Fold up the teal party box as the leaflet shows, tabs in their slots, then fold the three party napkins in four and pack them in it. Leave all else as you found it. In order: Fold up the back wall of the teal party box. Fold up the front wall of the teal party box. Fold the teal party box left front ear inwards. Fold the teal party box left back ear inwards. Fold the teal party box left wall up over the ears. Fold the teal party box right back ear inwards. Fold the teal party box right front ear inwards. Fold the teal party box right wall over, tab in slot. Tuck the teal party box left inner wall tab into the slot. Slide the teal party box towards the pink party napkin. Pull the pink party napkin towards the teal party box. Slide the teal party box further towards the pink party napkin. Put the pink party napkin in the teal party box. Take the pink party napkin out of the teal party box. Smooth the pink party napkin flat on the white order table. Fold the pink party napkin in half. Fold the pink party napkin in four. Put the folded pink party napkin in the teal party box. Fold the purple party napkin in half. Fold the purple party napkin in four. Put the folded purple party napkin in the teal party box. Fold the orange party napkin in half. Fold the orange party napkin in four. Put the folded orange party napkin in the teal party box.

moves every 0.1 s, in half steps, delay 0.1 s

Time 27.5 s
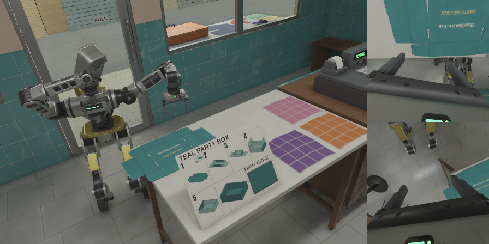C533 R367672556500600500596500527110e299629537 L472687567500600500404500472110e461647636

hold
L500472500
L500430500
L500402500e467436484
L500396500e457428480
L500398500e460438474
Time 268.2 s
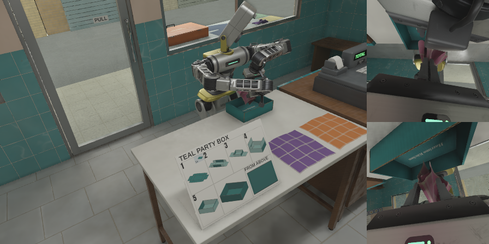C533 R583693610482560578403500477040e522652579 L581677617489587548403500477003e636634644

R499502504502502501500
L500500500500500500500
hold
hold
hold
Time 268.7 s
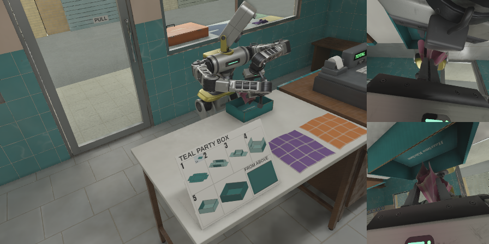C533 R582693611483560578402500478040e521652579 L581677617489587549402500478003e635635644

hold
hold
hold
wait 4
R502506504
R504510508
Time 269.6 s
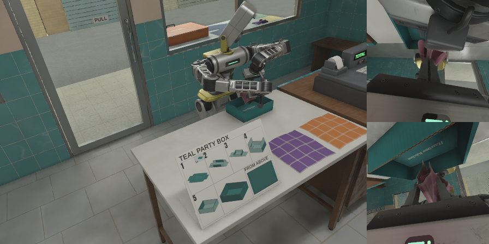C533 R583693611483560578402500478040e521652579 L581677617489587549402500478003e635635644

R504512511
R503512510
R502508507
hold
hold
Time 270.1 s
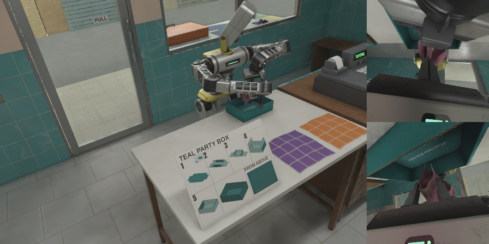C533 R583696613483560578402500478040e522653579 L581677617489587549402500478003e635635644

R500500500500500500460
hold
hold
hold
hold
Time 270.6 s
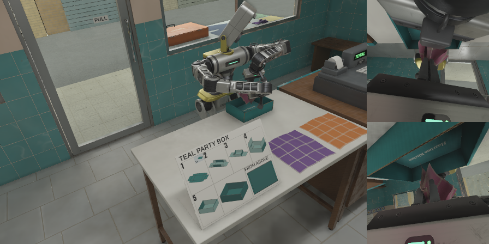C533 R583696613483560578402500478010e522653579 L581677617489587549402500478003e635635644

hold
hold
hold
hold
hold
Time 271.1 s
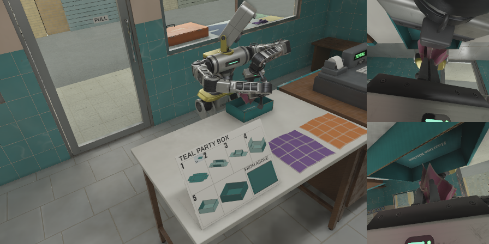C533 R583696613483560578402500478010e522653579 L581677617489587549402500478003e635635644

R506494499490496497500e508478503 L507494508490496497500
R513486500479492494500 L511490516479492494500
R518484503473490492500 L513488520475490493500
R519486502473490492500 L512492517475490493500
R517486501475490493500 L511494516475490493500
